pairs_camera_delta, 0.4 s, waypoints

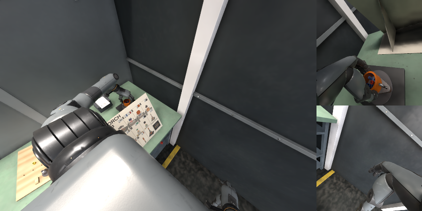R 308 454 546, 0 61 79, 64 -61 47, 96, tips 17 -13 122, 29 106 123, 6 107 125, -18 107 121. L -260 -31 873, -7 62 78, -99 3 -12, 50, tips 16 -12 123, 26 -78 125, 6 -79 125, -14 -43 56. Base. Head 40 52. Camera 1544, 0 -62 -78

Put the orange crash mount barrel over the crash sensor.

R: position x=+0 y=+0 z=+0 thumb thumb_x=+0 thumb_y=+0 thumb_z=+0 index index_x=+0 index_y=+0 index_z=+0 middle middle_x=+0 middle_y=+0 middle_z=+0 ring ring_x=+0 ring_y=+0 ring_z=+0 | L: position x=+0 y=+4 z=+4 rotation rx=+0.1 ry=+3.0 rz=-2.4 grip=-15 thumb thumb_x=+1 thumb_y=-14 thumb_z=-1 index index_x=+0 index_y=+7 index_z=-1 middle middle_x=+0 middle_y=+7 middle_z=-2 ring ring_x=+0 ring_y=+0 ring_z=+0
